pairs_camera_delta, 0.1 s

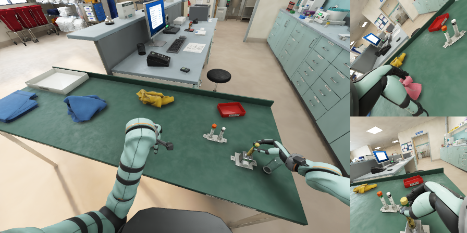R 349 130 562, -78 9 61, 42 -66 63, 10, tips 13 28 105, 18 50 105, 3 51 106. L -71 100 540, 0 69 72, -7 72 -69, 81, tips 13 10 103, 18 -89 104, 3 -89 105. Base. Camera 640, -1 -69 -72

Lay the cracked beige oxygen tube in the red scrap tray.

R: position x=+0 y=+0 z=+0 grip=-10 thumb thumb_x=+1 thumb_y=+9 thumb_z=-3 index index_x=+0 index_y=-5 index_z=-2 middle middle_x=+1 middle_y=-5 middle_z=-2 | L: position x=+0 y=+0 z=+0 | base forward=+0 left=+0 turn_left=+0.0
